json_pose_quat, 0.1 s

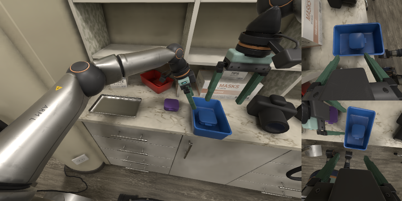R 409 -169 216, 0 0 -100, 0 -100 0, 80. L 524 -118 103, 0 -49 -87, -100 1 -1, 80. Camera 123 13 433, 74 12 -66, 15 -99 0
{"right": {"position": [0.409, -0.169, 0.216], "rotation": [0.000, -1.000, 0.000, 0.000], "gripper": 0.080}, "left": {"position": [0.524, -0.118, 0.103], "rotation": [0.178, 0.679, -0.688, 0.182], "gripper": 0.080}}

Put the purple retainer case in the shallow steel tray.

{"right": {"position": [0.409, -0.169, 0.215]}, "left": {"position": [0.535, -0.074, 0.106], "rotation": [0.157, 0.688, -0.689, 0.163]}}
